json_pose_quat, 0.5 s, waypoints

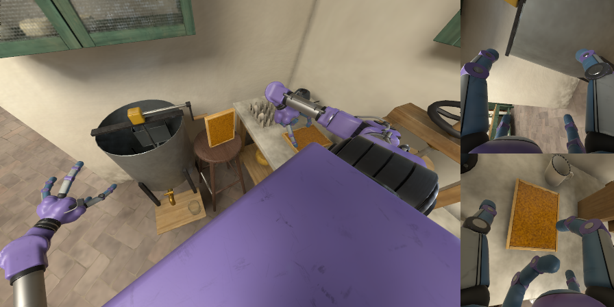R 351 -719 118, -40 -45 -80, -65 75 -9, 195, tips 0 -116 178, 64 0 179, 0 116 176, 25 0 114. L 707 275 103, 82 -49 -29, -56 -75 -34, 195, tips 0 110 179, 110 0 179, 0 -110 179, -110 0 179. Camera 78 -46 721, 47 -37 -80, -62 -79 0
{"right": {"position": [0.351, -0.719, 0.118], "rotation": [0.281, 0.319, -0.893, 0.152], "gripper": 0.195, "thumb": [0.000, -0.116, 0.178], "index": [0.064, 0.000, 0.179], "middle": [0.000, 0.116, 0.176], "ring": [0.025, 0.000, 0.114]}, "left": {"position": [0.707, 0.275, 0.103], "rotation": [0.050, 0.723, -0.349, 0.594], "gripper": 0.195, "thumb": [0.000, 0.110, 0.179], "index": [0.110, 0.000, 0.179], "middle": [0.000, -0.110, 0.179], "ring": [-0.110, 0.000, 0.179]}}

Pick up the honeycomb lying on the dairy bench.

{"right": {"position": [0.310, -0.772, 0.096], "rotation": [0.355, 0.425, -0.811, 0.189], "index": [0.065, 0.000, 0.179]}, "left": {"position": [0.708, 0.275, 0.103], "rotation": [0.049, 0.723, -0.349, 0.594]}}
